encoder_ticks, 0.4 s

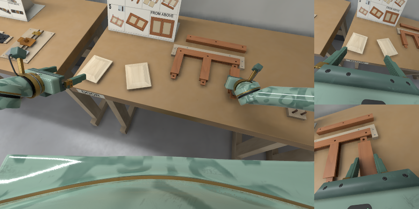R joints 64 51 -108 91 11 -61 -50, 541 -356 906, 78 -21 -59, -25 -97 0, 42. L joints 36 85 -66 129 15 -36 -97, 437 329 1052, 79 -22 -58, -27 -96 0, 110. Torso joints 452. Base. Camera 97 2 1470, 47 1 -88, 2 -100 0
2771,2630,820,3086,2178,1359,1481,42,2453,3014,1297,3511,2222,1640,949,110,452,0,0,2048

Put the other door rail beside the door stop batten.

2784,2621,791,3034,2150,1418,1490,31,2453,3014,1297,3511,2222,1640,949,110,452,0,0,2048
